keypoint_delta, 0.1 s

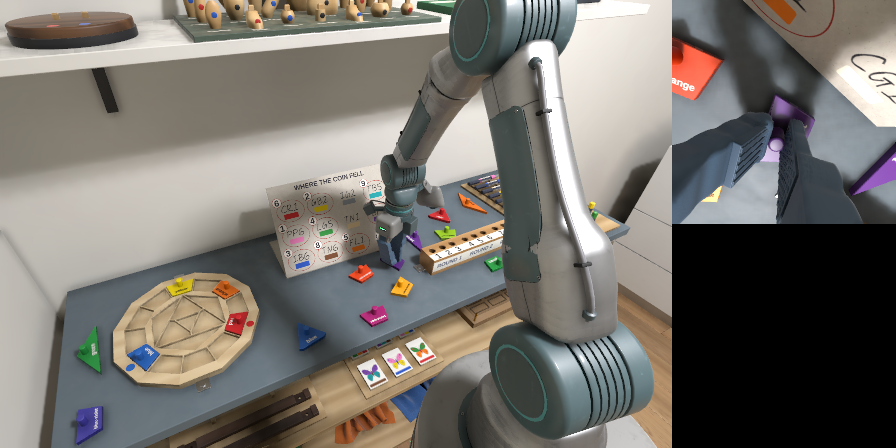R 149 625 708, 3 100 2, 66 -3 75, 11. Base. Camera 1467, 0 59 80, 100 -1 0

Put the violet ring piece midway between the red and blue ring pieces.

R500489500503500504497500498 B500500500
